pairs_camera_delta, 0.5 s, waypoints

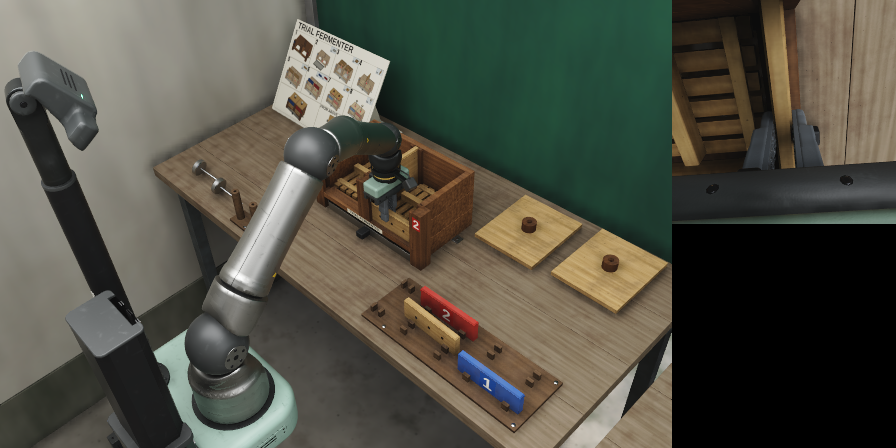R 129 -25 1734, 9 75 66, -74 49 -45, 14. Base. Camera 1234, -9 -74 -66

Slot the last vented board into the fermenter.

position x=+0 y=+1 z=-1 grip=+22 | base forward=+0 left=+0 turn_left=+0.0
